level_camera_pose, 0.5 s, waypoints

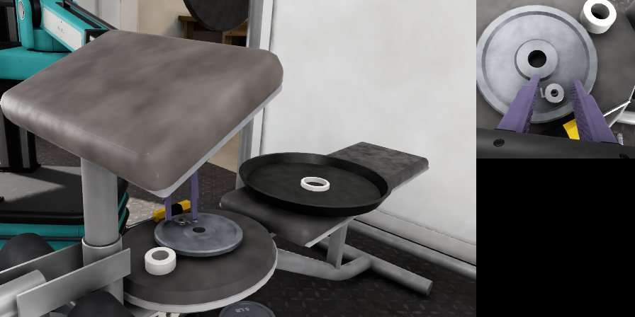R -94 419 821, 13 83 -54, -97 -1 -26, 44. Camera 959, 2 33 95, 100 -7 0
R477605455513583446403499474044

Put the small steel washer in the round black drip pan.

R477605455514583446404498473024
